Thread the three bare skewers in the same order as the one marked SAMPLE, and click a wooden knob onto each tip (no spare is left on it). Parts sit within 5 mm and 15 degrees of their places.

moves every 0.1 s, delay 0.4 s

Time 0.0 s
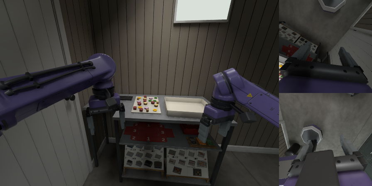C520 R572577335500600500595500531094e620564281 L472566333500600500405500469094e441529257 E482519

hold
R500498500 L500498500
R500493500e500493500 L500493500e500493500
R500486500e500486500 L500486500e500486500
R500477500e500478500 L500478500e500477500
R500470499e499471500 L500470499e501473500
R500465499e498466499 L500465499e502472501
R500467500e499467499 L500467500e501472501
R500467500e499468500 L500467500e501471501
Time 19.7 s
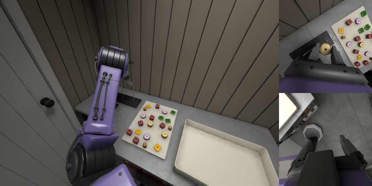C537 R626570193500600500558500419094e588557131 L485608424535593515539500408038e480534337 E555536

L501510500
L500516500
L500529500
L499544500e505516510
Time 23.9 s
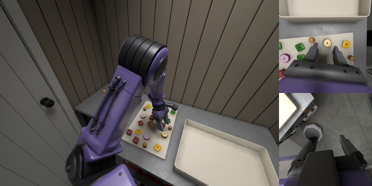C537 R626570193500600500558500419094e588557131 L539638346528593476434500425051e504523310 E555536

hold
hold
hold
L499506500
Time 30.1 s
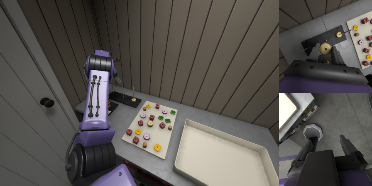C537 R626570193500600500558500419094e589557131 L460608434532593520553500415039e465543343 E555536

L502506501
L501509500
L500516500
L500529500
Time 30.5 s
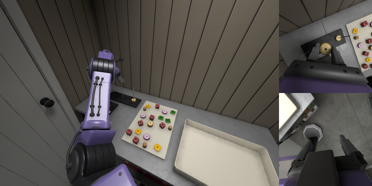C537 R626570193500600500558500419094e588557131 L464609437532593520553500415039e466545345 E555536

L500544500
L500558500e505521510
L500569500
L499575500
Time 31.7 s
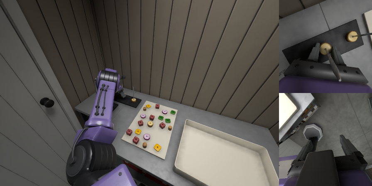C537 R626570193500600500558500419094e589557131 L464648436532593520553500415038e467562352 E555536

hold
hold
L500488499
L500474499
L501451500
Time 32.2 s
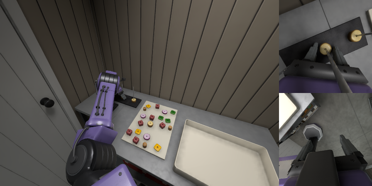C537 R626570193500600500558500419094e588557131 L464649437532593520553500415050e466563352 E555536

L501433500
L500419500e504462485
L500414499
L502421495
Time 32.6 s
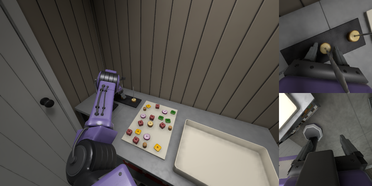C537 R626570193500600500558500419094e589557131 L465643436532593520553500415050e467559351 E555536

L507436489
L519463475500501500500
L530488460500502500500
L541508446500503501500e537455464
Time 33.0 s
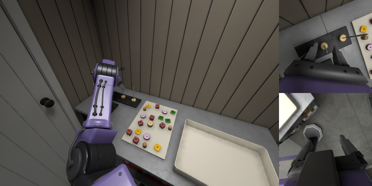C537 R626570193500600500558500419094e588557131 L465616436532593520553500415050e467548347 E555536

L548519436499504501500e540459460
L551525431499504501500e540464459
L552527429499505500500e535469459
L553528428499505500500e531474459
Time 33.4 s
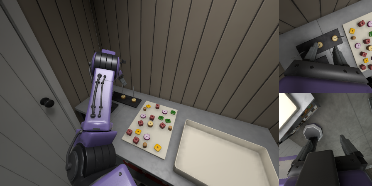C537 R626570193500600500558500419094e589557131 L474612425532592520551501414050e473535338 E555536

L553529428499505500500e528478460
L554529428499505500500e525482461
L554529428499505500500e522485463
L553528428499505500500e519487465
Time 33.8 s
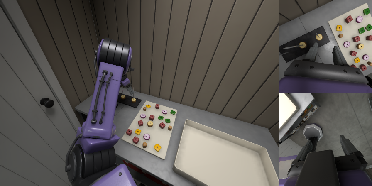C537 R626570193500600500558500419094e588557131 L488618407533593519548501412050e485525326 E555536

L551527430499505500500e516489468
L544525438e512492474
L536523449500503500500
L526524464
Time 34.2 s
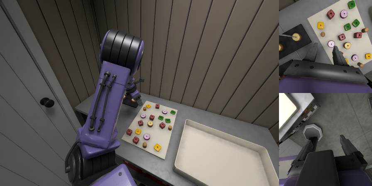C537 R626570193500600500558500419094e588557131 L504627385534593517543500410050e492520314 E555536

L517525476
L510527487
L505526494
L502520498
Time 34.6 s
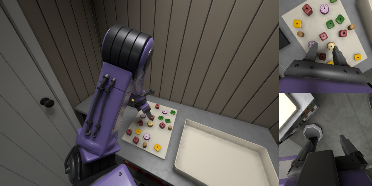C537 R626570193500600500558500419094e588557131 L517635368534593516540501408050e495518308 E555536

hold
hold
hold
hold
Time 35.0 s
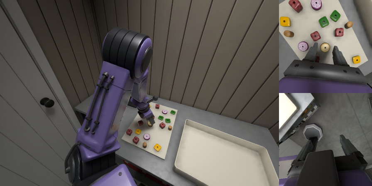C537 R626570193500600500558500419094e588557131 L519642365534593515540500408050e494520313 E555536

hold
L499506500
L499513499
L499519499e497509518
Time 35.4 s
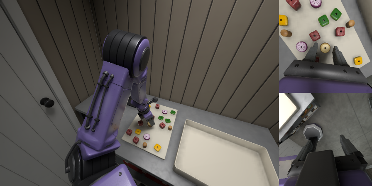C537 R626570193500600500558500419094e588557131 L519643365534593515540500408050e494520314 E555536

L499520499499500500497e497510519
L499517500e498509516
L500512500500500500497
hold
L500503500500500500497
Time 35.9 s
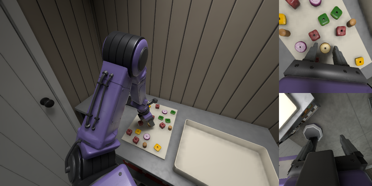C537 R626570193500600500558500419094e588557131 L519647365534593515540500408049e493522319 E555536

L500501500500500500500
L500500500500500500497
hold
L500500500500500500497
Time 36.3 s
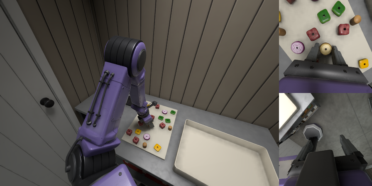C537 R626570193500600500558500419094e588557131 L519651365534593515540500408041e492524322 E555536

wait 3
L500487500
L499473501500499500500
L493451507500497500500
L485436513500493500500e512477445
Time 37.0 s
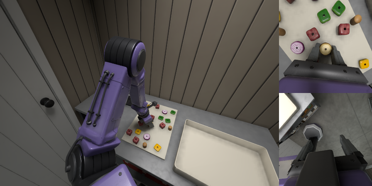C537 R626570193500600500558500419094e588557131 L519651365534593515540500408040e492524322 E555536

L474426524500488500500e510480445
L466423531500484500500e507485452
L460424538500482500500e503490464
L456426542500480500500
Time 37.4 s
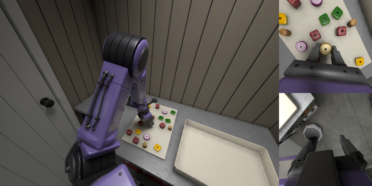C537 R626570193500600500558500419094e588557131 L518640366534593516542500409040e494519312 E555536

L452431546500479500500
L448438550500479500500
L442449555500478501500
L438461559500478501500
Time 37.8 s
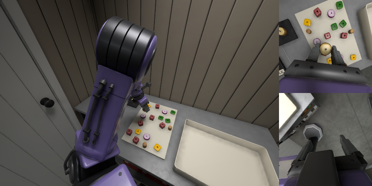C537 R626570193500600500558500419094e588557131 L507617377531593521557500418040e495515299 E555536

L434476563500478501500e486511545
L432487566500478500500e482516553
L430495567500478500500e479522558
L430500567500478500500
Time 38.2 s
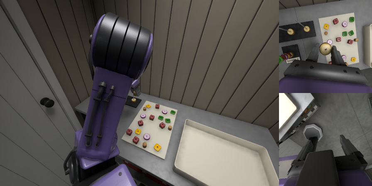C537 R626570193500600500558500419094e588557131 L488598395525593528576500435040e492515302 E555536

L430502567501479500500
L430504566501480501500
L433504563501481501500
L439505558501484501500
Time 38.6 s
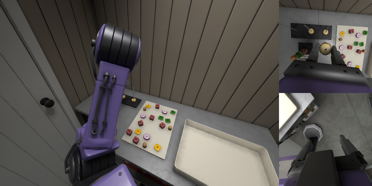C537 R626570193500600500558500419094e588557131 L470596412519593532587499451040e486520318 E555536

L451508547501488500500
L463511535
L476516523502496500500
L485521515
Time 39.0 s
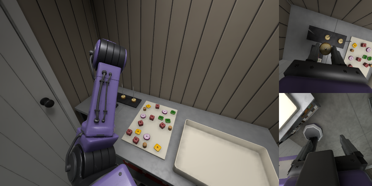C537 R626570193500600500558500419094e589557131 L450597431511593534595500469040e475532335 E555536

L492524509501499500500
L496525505
L498519503
L499512501
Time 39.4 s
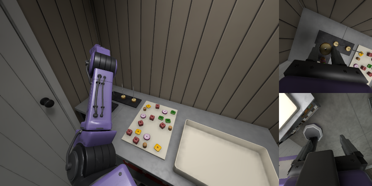C537 R626570193500600500558500419094e589557131 L440601440509593536597500475040e467541342 E555536

hold
hold
hold
hold
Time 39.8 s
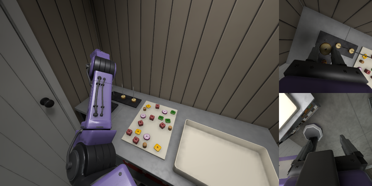C537 R626570193500600500558500419094e589557131 L439607441509593536597500476040e466544344 E555536

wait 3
L502499506
L503499512
L505500518
L505501521
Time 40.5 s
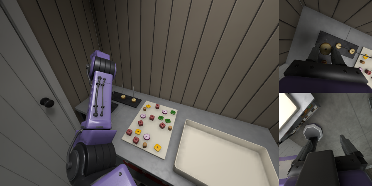C537 R626570193500600500558500419094e589557131 L439608441509593536597500476040e466544344 E555536

L504502517
L502503511
L501504505
L501505502
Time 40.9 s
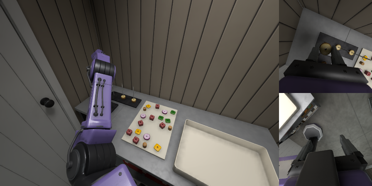C537 R626570193500600500558500419094e588557131 L440608445509593536597500476040e463550347 E555536

L500509501
L500516500
L499530500
L500544500
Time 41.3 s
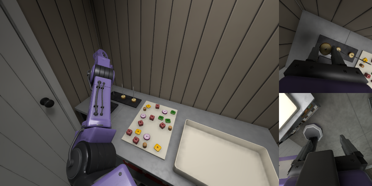C537 R626570193500600500558500419094e589557131 L441609448509593536597500476040e462554349 E555536

L500558500e507521507
L500568500
L500574500
L499574500
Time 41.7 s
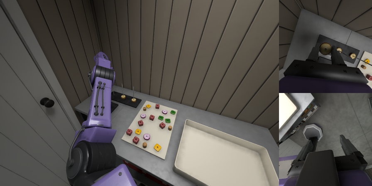C537 R626570193500600500558500419094e588557131 L441616448509593536597500476040e462556349 E555536

L499562500
L499545500
L500526499
L500512499501500500511
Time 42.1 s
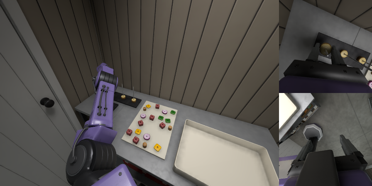C537 R626570193500600500558500419094e588557131 L441637448509593536597500476040e463565352 E555536

hold
hold
hold
hold
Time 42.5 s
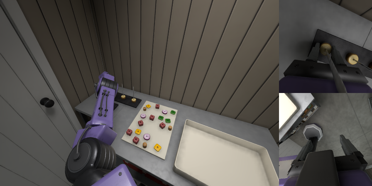C537 R626570193500600500558500419094e588557131 L441649448509593536597500476051e463572353 E555536

hold
L500488500
L500473500
L500451500
L500433500
L500419499
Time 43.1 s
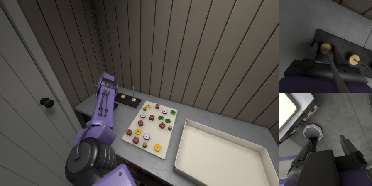C537 R626570193500600500558500419094e588557131 L441649448509593537597500476051e463571353 E555536

L501413499
L506418497499501500500
L514430494499504500497e508470488
L532453486499511500500
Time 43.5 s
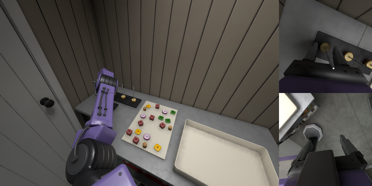C537 R626570193500600500558500419094e588557131 L441635448509593537597500476051e463561351 E555536

L552472478500520500497
L568488471500527500500
L575495468500532500497
L576500467500534500500
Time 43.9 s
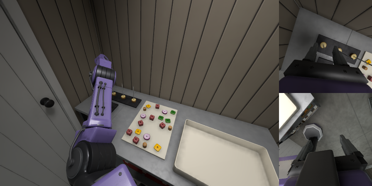C537 R626570193500600500558500419094e589557131 L443611447510593536597500474048e465551348 E555536

L575504467500535500500
L573508468500536500500
L572512469499536500500
L570516470499536500500e518495493
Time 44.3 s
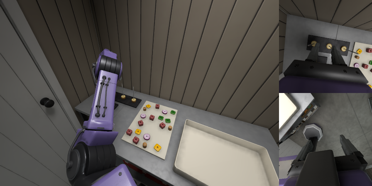C537 R626570193500600500558500419094e588557131 L464606438520593532584500446042e474540341 E555536

L569520471499536500500e519500496
L567525471499536500500
L567529471500536500500
L566534471500535499500
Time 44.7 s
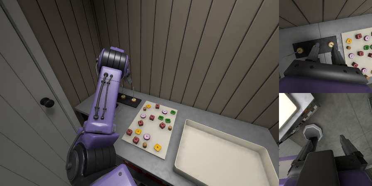C537 R626570193500600500558500419094e589557131 L484609430529593524562501422042e480535337 E555536

L567536471500535499500
L568539471500535499500
L567539471500533500500
L560537474500527500500
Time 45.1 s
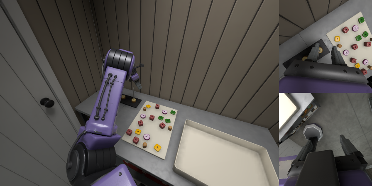C537 R626570193500600500558500419094e588557131 L504616422535593511529500404042e486536337 E555536

L549533478499520500500
L535530484500512499500
L522529490e515518503
L512528495e511516503
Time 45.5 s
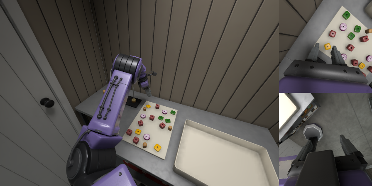C537 R626570193500600500558500419094e589557131 L525628413537593498493500400042e493543339 E555536

L506527498500501500500
L503519499
L501512499
hold
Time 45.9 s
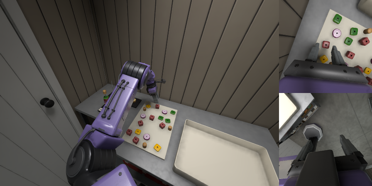C537 R626570193500600500558500419094e588557131 L536637408536593492479500402042e498548340 E555536

hold
L499500500
hold
hold
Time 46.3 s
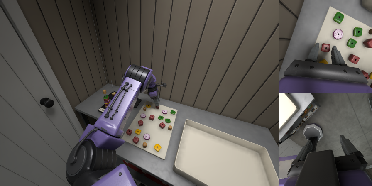C537 R626570193500600500558500419094e588557131 L537643408536593492479500402042e499551341 E555536

hold
L499506499500499500500
L498512498
L498519498
L498520499500499500497
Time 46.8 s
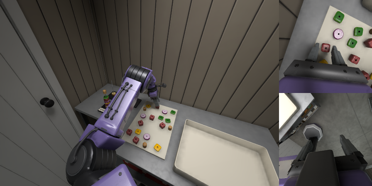C537 R626570193500600500558500419094e588557131 L537643408536593492479500402042e499551341 E555536

L499517499
L499512500500499500497
hold
L500503500500500500497
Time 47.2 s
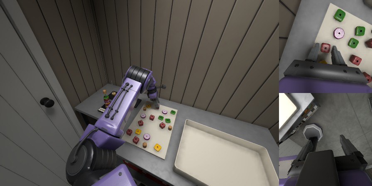C537 R626570193500600500558500419094e588557131 L536647407536593492480500402039e499553342 E555536

hold
L500501500500500500497
L500500500
L500500500500500500497
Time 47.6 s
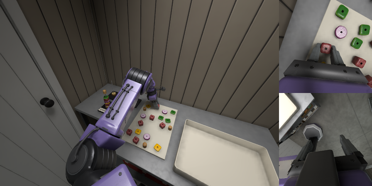C537 R626570193500600500558500419094e588557131 L536650407536593493481500402033e499554342 E555536

hold
hold
L500500500500500500497
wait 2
L500489500
L499477500
L494458502500499500500
L485443505500498500500
L472434510500497500500
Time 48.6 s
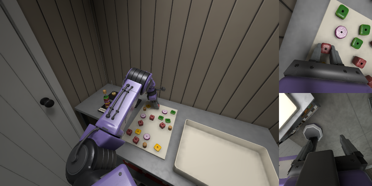C537 R626570193500600500558500419094e588557131 L536650407536593493480500402030e499554342 E555536

L460432514500495500500
L451434518500494500500e472472493
L446437520500493500500e471477495
L442441522500493500500e469483498
